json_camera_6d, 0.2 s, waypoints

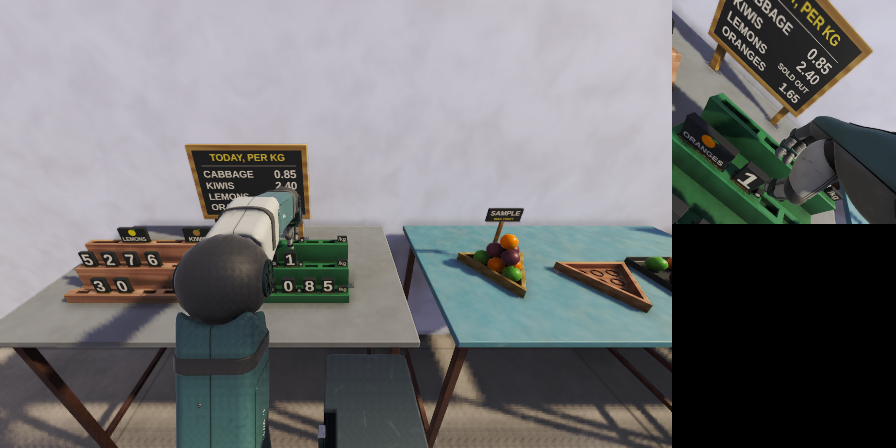R -140 56 836, -1 83 56, 0 -56 83, 32, tips 15 23 124, 24 71 125, 7 70 125. Base. Head -90 28. Camera 630, 0 -88 -47
{"arm": {"position": [-0.140, 0.056, 0.836], "rotation": [-1.000, -0.005, -0.004, -0.001, -0.556, 0.831], "gripper": 0.032, "thumb": [0.015, 0.023, 0.124], "index": [0.024, 0.071, 0.125], "middle": [0.007, 0.070, 0.125]}, "base": [0.000, 0.000, 0.000], "head": [-1.571, 0.490]}

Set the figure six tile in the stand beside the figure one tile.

{"arm": {"position": [-0.136, 0.057, 0.833], "rotation": [-1.000, 0.002, -0.004, -0.004, -0.557, 0.831], "gripper": 0.032, "thumb": [0.015, 0.023, 0.125], "index": [0.023, 0.071, 0.126], "middle": [0.007, 0.071, 0.125]}, "base": [0.000, 0.000, 0.000], "head": [-1.571, 0.490]}
